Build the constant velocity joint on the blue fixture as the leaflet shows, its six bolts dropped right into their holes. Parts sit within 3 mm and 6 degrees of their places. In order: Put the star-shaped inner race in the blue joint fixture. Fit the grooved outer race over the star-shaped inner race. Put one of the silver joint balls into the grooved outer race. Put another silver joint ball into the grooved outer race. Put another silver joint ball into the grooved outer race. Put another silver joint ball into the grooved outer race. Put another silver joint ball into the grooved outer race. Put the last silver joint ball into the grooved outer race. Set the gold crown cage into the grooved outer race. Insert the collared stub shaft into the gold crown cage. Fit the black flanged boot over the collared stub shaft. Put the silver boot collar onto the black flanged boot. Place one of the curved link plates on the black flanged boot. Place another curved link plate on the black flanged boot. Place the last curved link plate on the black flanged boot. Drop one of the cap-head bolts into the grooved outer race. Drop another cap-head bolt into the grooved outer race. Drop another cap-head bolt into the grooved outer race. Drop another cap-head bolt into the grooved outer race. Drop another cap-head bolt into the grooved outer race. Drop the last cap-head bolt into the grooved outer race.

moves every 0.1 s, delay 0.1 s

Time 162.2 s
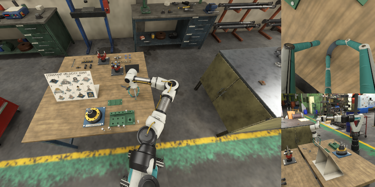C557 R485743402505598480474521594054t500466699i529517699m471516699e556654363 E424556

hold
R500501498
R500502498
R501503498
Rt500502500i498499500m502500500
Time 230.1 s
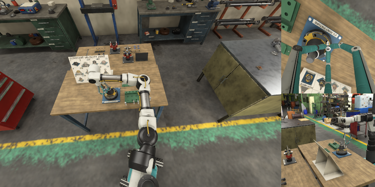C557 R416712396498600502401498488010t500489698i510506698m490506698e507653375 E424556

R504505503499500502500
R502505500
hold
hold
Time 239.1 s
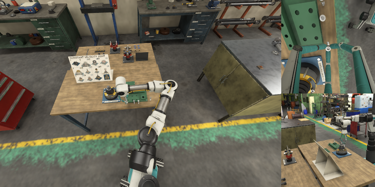C557 R462726381500600500450500413010t500489698i510506698m490506698e553656365 E424556

R470460542500472500500
R464463549500469500500
R462465553500469500500
R460467554500468500500
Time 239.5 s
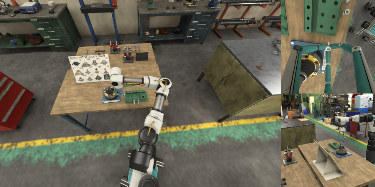C557 R451714396500600499480499402010t500489698i510506698m490506698e539656370 E424556

R458467552500468500500
R455467548500468500500
R450467541501468500500e429491508
R445469534501468501500e425488504
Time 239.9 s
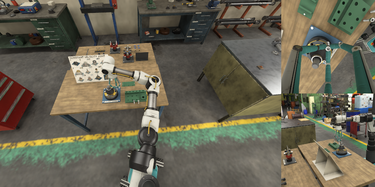C557 R437705412501600498516498401010t500489698i510506698m490506698e518654374 E424556

R442476524501469501500
R444487515501471501500t500516495i479486490m522488491
R453509507501473500500
R466529503501476500500
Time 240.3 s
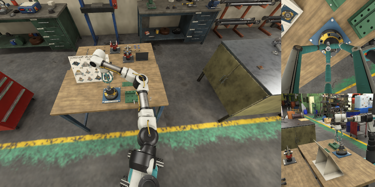C557 R419700419500600498547498412010t500489698i510506698m490506698e496651374 E424556

R481539501501483500500
R491537500
R497525499501496501500
hold
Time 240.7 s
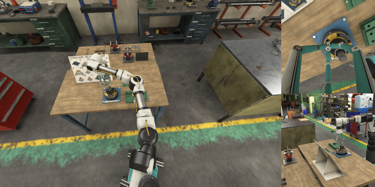C557 R414712420501600499560498420010t500489698i510506698m490506698e493654373 E424556

hold
hold
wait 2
R501499498500500501500
R502500498500500502500
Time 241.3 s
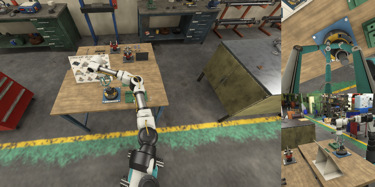C557 R414713420501600499560499420010t500489698i510506698m490506698e493654374 E424556

R502502498i478487490m522488490
R502503498
R501504498
R501505498
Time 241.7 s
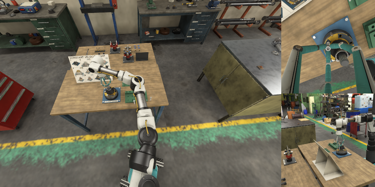C557 R414714420499600499560500420010t500489698i510506698m490506698e495655374 E424556

R501505499
R501506499
R501506498
R501506498
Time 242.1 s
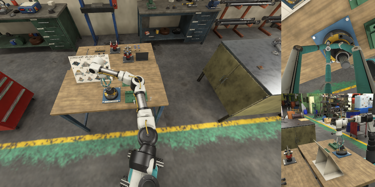C557 R414717420499600499560500420010t500489698i510506698m490506698e495656374 E424556

R501505498
R501505498
R501505498
R501505498
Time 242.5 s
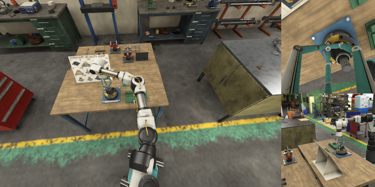C557 R414719420499600499560500420010t500489698i510506698m490506698e495656374 E424556

R501505498
R501505498
R501504499
R501502499
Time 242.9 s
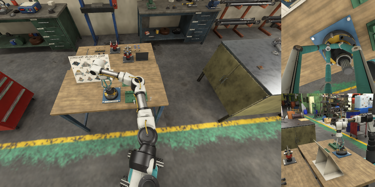C557 R414721420499600499560500420010t500489698i510506698m490506698e496657374 E424556

hold
hold
hold
Rt500508498i488494496m511494496
Rt500500499i500500501m500500501
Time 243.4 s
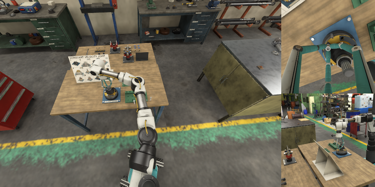C557 R414722420499600499560500420010t500489698i510506698m490506698e496657374 E424556

Rt500499500i501500500m499500500
Rt500499499i501500499m499501499
Rt500498500i501501499m499501499
Rt500498500i502501500m498501500
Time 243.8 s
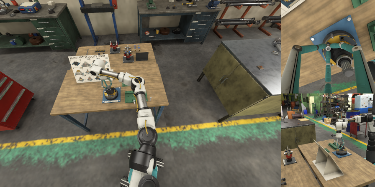C557 R414722420499600499560500420015t500486698i512507698m488507698e496657374 E424556

Rt500495501i504502501m496502501
Rt500495501i504502501m496502501
Ri503502501m497502501
Ri502501500m498501500
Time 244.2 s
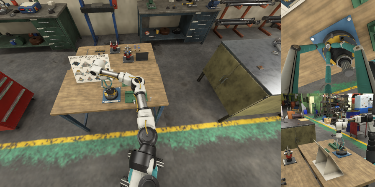C557 R414722420499600499560500420025t500481699i516510699m484510699e495657374 E424556

Rt500499500
Rm499500500
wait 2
R501487498e497494499
R502473498500501500500
R505455498500504500500
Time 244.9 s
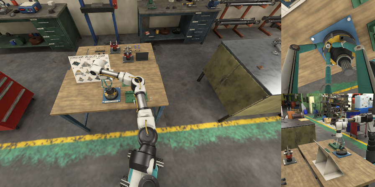C557 R414719420499600499560500420027t500480699i517510699m483510699e496655374 E424556

R512443498500508500500t500498500i502501500m498501500
R524445498500511500500
R539456498500512500500
R554478496500513499500
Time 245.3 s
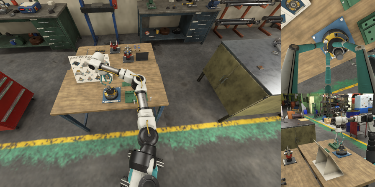C557 R421703420498600499551500414031t500478699i519511699m481511699e500652374 E424556

R564498492500514499500
R568512485500516499500
R568518477500516499500
R565520468500516500500
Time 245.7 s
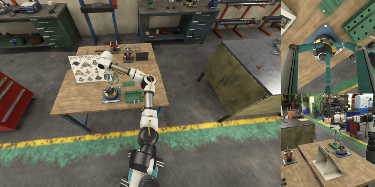C557 R441704416499600500536500407032t500478699i519511699m481511699e521654374 E424556

R562521461499516500500
R559522456499516500500e570506481
R557522453499516499500e564507478
R556522452499515499500e562507474
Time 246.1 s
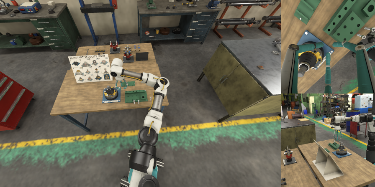C557 R460712404499600501519501402032t500478699i519511699m481511699e544656368 E424556

R555522451499515499500e562507470
R555523452499515499500e559505467
R551523455499515500500e553504466
R541523464499512500500e543502470
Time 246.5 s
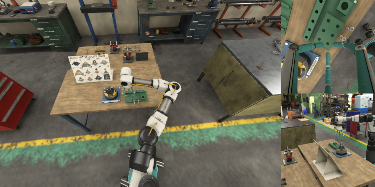C557 R477719389500600501502501400032t500478699i519511699m481511699e564658358 E424556

R529522474499509500500e531502477
R516515485
hold
hold
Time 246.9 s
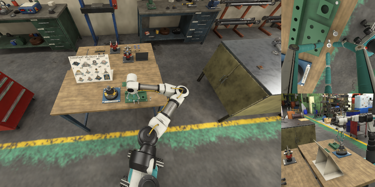C557 R484726383500600500495500400032t500478699i519511699m481511699e571659352 E424556

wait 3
R500499499
hold
R499500499
hold
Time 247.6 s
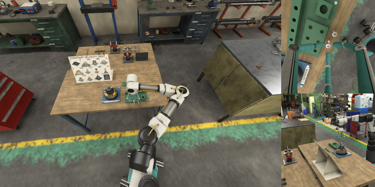C557 R484726383500600500495500400032t500478699i519511699m481511699e571659352 E424556

hold
hold
hold
R500505499
R500511499
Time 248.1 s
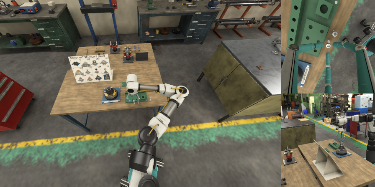C557 R483727383500600500495500400032t500478699i519511699m481511699e571659353 E424556

R500515499
R500515499
R500510498
hold
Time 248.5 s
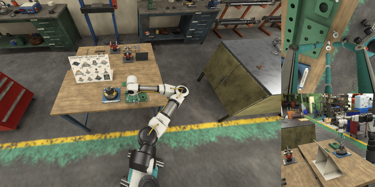C557 R483731383500600500495500400032t500478699i519511699m481511699e571658353 E424556

hold
Rt500502500i498499500m502499500
Rt500508500i493496500m507496500
Rt500511500i490494500m510494500
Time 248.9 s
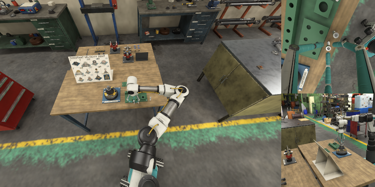C557 R483732383500600500495500400025t500481699i516510699m483510699e571658352 E424556

Rt500503499i496498499m504497499
Rt500509497i488493496m512493496
Rt500515494i480489491m520489491
Rt500518494i477487490m524487490
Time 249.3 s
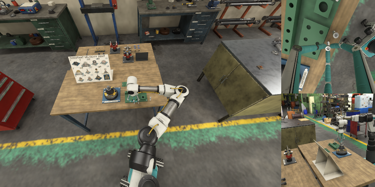C557 R483732383500600500495500400011t500488698i510506698m489505699e571658352 E424556

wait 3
Rm523487489
hold
hold
R499488499501501500500
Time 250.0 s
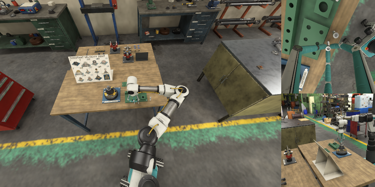C557 R483732383500600500495500400010t500489698i510506698m490506699e571658352 E424556

R495477500e495503504
R483464504500504500500e483502513
R469459508500507500500e469501523
R453462512499510501500e457497530
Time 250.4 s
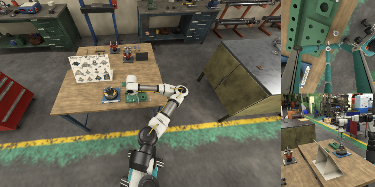C556 R481725384500600500492500400010t500489698i510506698m490506699e567658356 E424556

R442468514499511501500e446496534
R436477516499512501500e441494533
R432482517500512501500e436495531
R431485517500512501500
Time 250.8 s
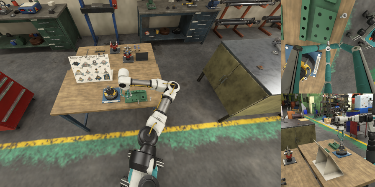C557 R463715389499600499480499402010t500489698i510506698m490506699e549657367 E424556

R432487517500512502500
R434488517500512502500
R438491515500511502500
R451498512500509501500
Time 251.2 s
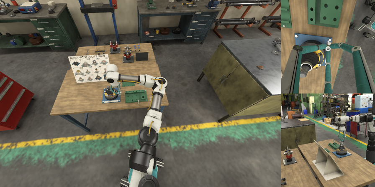C557 R441711395497600499467498406010t500489698i510506698m490506699e528655373 E424556

R465505508500506501500
R481506504
hold
hold
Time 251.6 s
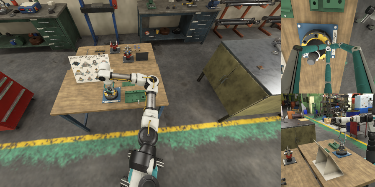C557 R430713398497600498461497408010t500489698i510506698m490506699e520655374 E424556

R500499499501500501500
R501498498
hold
R501498498
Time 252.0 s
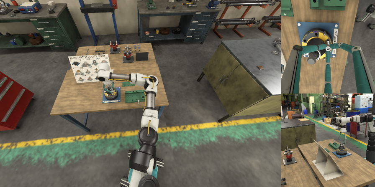C557 R429713398496600499461497408010t500489698i510506698m490506699e521655374 E424556

R501499499
R501502499
R501504499
R501505499
